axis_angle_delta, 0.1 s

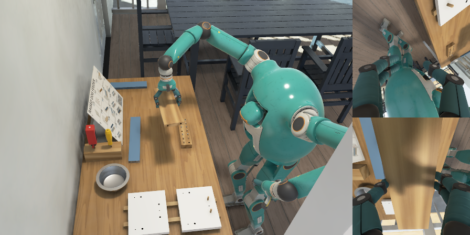R 523 -196 266, -4 12 -99, -100 4 5, 89, tips 0 -54 146, 12 52 147, -12 52 147. L 243 355 203, -7 -58 -81, 69 -62 39, 50, tips 0 34 145, 12 -33 147, -12 -33 147. Base. Camera 812 957 1283, -21 -70 -68, -97 25 4

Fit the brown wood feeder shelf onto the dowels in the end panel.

right position: 0.0 0.2 0.2; rotation: -0.76 -0.65 -0.02 0.1; gripper: 7.4; thumb: 0.0 4.5 -0.8; index: 0.0 -3.8 -0.5; middle: 0.0 -3.7 -0.5
left position: 0.0 0.1 -0.1; rotation: -0.99 -0.02 -0.13 0.1; gripper: 5.0; thumb: 0.0 0.0 0.0; index: 0.0 0.0 0.0; middle: 0.0 0.0 0.0
base: -0.4 2.9 2.6
